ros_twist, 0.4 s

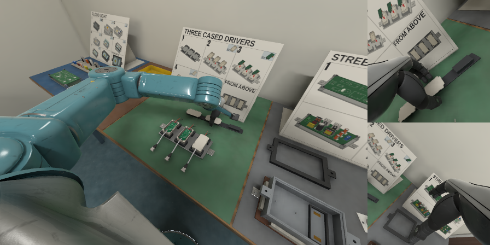R 535 -112 333, 0 0 -100, 100 0 0, 96, tips 15 -12 123, 21 106 124, 4 106 125. L 586 148 20, 3 1 -100, -99 -11 -3, 47, tips 15 -15 124, 21 -78 125, 4 -78 125. Base. Camera 202 44 410, 56 37 -74, 56 -83 0

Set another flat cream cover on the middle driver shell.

right_twist: {linear: {x: 0.000, y: 0.000, z: 0.000}, angular: {x: 0.00, y: 0.00, z: 0.00}}
right_gripper: {position: 0.096}
right_thumb: {thumb_x: 0.000, thumb_y: 0.000, thumb_z: 0.000}
right_index: {index_x: 0.000, index_y: 0.000, index_z: 0.000}
right_middle: {middle_x: 0.000, middle_y: 0.000, middle_z: 0.000}
left_twist: {linear: {x: -0.003, y: 0.000, z: -0.002}, angular: {x: 0.00, y: 0.00, z: 0.00}}
left_gripper: {position: 0.041}
left_thumb: {thumb_x: 0.000, thumb_y: -0.010, thumb_z: 0.003}
left_index: {index_x: 0.000, index_y: 0.010, index_z: 0.000}
left_middle: {middle_x: 0.000, middle_y: 0.011, middle_z: 0.000}
cmd_vel: {linear: {x: 0.000, y: 0.000}, angular: {z: 0.000}}
